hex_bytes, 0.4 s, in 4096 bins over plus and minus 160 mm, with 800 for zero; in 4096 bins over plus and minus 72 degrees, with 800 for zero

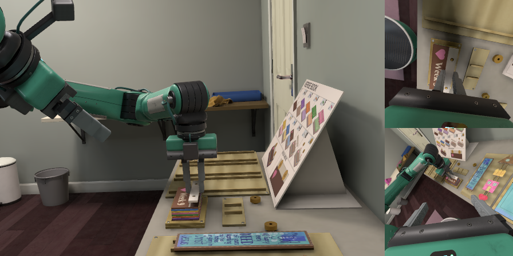R -174 72 564, 34 60 72, 63 42 -65, 110. L -13 295 835, 0 100 0, 100 0 -8, 19. Camera 354, -1 18 98, 100 6 0

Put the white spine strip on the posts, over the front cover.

80080080080080080000080A804870800800800DBC
